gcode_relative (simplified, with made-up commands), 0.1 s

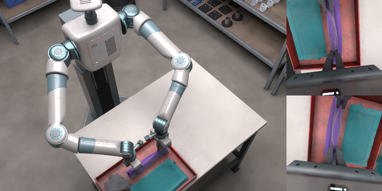R 674 -216 61, 9 10 -99, 100 -1 9, 11. L 675 -49 61, 9 -11 -99, -100 0 -9, 10. Base. Camera 1256 -505 1690, -48 31 -82, 61 79 -6

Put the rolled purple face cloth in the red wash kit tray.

T1 G91 G1 X-2.6 Y-0.4 Z-1.4 A0.2 B-3.3 C-0.5 S8.8
T2 G91 G1 X-2.3 Y0.2 Z-1.3 A0.6 B-3.4 C0.5 S8.8
